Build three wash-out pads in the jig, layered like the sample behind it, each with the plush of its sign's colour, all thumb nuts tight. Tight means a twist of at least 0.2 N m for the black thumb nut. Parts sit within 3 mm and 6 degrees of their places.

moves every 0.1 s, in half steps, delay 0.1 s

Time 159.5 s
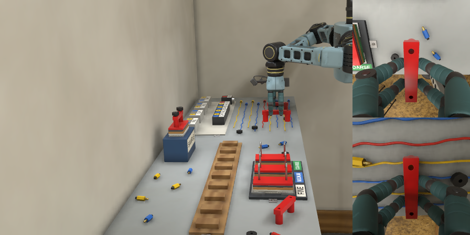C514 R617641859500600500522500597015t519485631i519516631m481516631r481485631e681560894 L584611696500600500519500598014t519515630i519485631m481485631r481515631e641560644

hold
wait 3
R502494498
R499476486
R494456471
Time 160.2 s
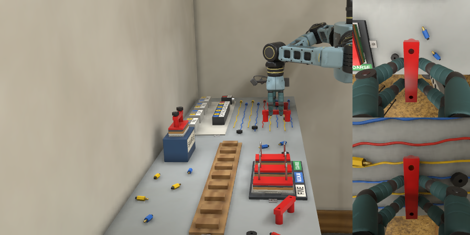C514 R617641859500600500522500598014t519485630i519515631m481515631r481485631e681560894 L584611696500600500519500598014t519515630i519485631m481485631r481515631e641560644

R485446438e456478495 Le498502500
R477446409500498500500
R473454389
R471460379
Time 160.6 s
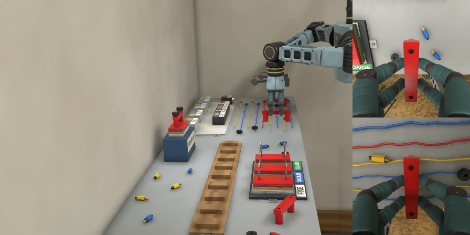C514 R615633850500600500522500598014t519485630i519515631m481515631r481485631e675557893 L584611696500600500519500598014t519515630i519485631m481485631r481515631e641560644

R470464377500498500500 Lt500486494r500475487
R470466377e385472447
R470466377498498500500e388468435
R470466376
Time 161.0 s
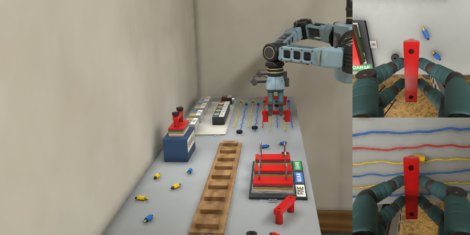C514 R609626830500600501521499598014t519485630i519515631m481515631r481485631e655553887 L584611696500600500519500598014t519515630i519485630m481485631r481515631e641560644

R468466376498498500500
R468466376
R470466377
R470466377
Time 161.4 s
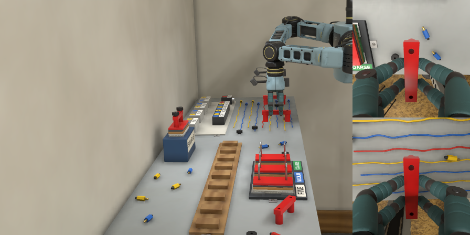C514 R604621808501600501520499598014t519485630i519515631m481515631r481485631e638548874 L584611696500600500519500598014t519515630i519485630m481485631r481515631e641560644

R470466377496498501500
R468466376
R470468377e450488390
R471468381498498502500
